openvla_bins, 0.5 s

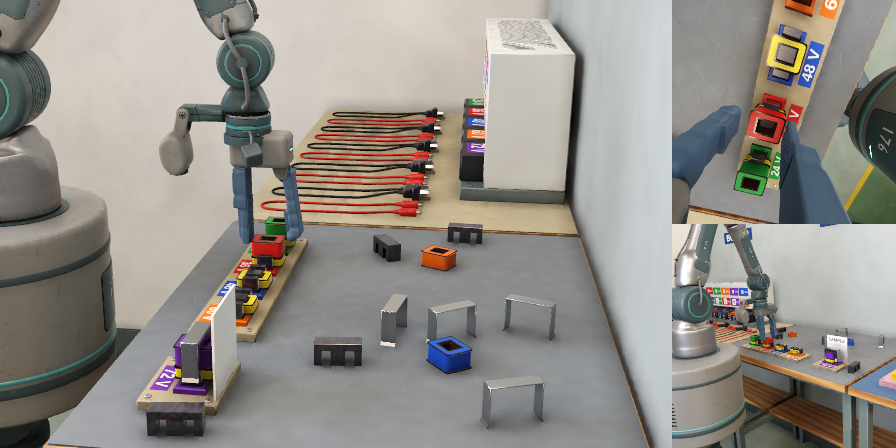R -121 13 1370, 0 96 29, -99 -4 15, 53. Camera 481, 0 -96 -29

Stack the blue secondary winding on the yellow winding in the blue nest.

178 127 68 128 171 141 159
